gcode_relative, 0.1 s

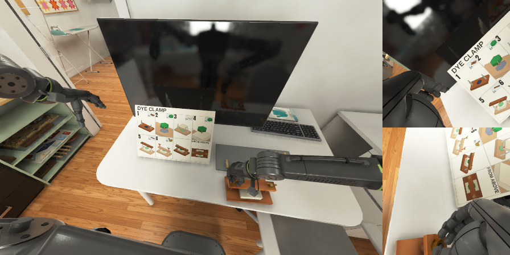R 367 -130 127, -14 -19 -97, 57 79 -24, 11, tips 13 27 104, 18 51 105, 3 51 105, -10 51 102, -23 54 92. L 402 401 383, 0 0 -100, -100 0 0, 81, tips 13 10 103, 18 -89 104, 3 -90 105, -11 -90 102, -24 -88 86. Base. Camera 131 14 664, 69 12 -72, 17 -99 0

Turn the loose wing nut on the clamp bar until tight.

T1 G91 G1 X0.3 Y-2.5 Z0.2 A0.0 B-0.1 C12.6 S11.8
